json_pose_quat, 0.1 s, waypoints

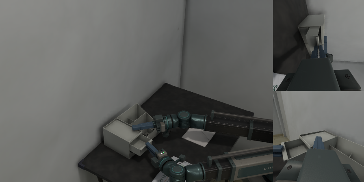R 381 745 114, 1 100 -4, 100 -1 0, 0. L 269 705 91, 95 27 -14, 12 9 99, 5. Camera -949 1006 1244, 81 -16 -56, -20 -98 -1
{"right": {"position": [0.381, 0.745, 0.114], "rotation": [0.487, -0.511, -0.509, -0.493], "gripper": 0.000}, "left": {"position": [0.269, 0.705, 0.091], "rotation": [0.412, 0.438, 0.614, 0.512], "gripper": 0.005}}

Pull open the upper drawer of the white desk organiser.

{"right": {"position": [0.382, 0.747, 0.113], "rotation": [0.488, -0.511, -0.507, -0.493]}, "left": {"position": [0.255, 0.692, 0.091], "rotation": [0.414, 0.437, 0.610, 0.515], "gripper": 0.000}}
